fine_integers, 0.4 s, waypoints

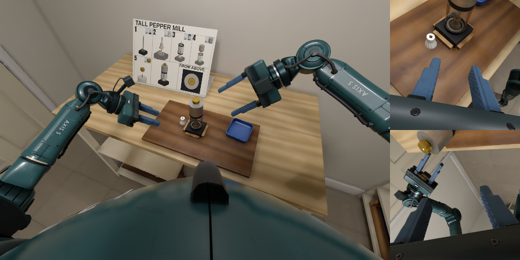R 462 -71 243, -8 80 -60, -49 -55 -67, 67. L 487 168 128, 20 -74 -65, -97 -26 0, 40. Base. Head 4 52. Camera 104 4 563, 61 4 -79, 6 -100 0
46204,-7057,24274,-21755,5235,3721,6662,48660,16833,12798,19552,-14942,9048,3976,0,0,0,626,9106

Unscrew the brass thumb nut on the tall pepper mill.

48100,-3668,24724,-23596,11438,4212,5862,48634,16834,12888,19535,-14935,9057,3976,-13,26,-1,626,9100
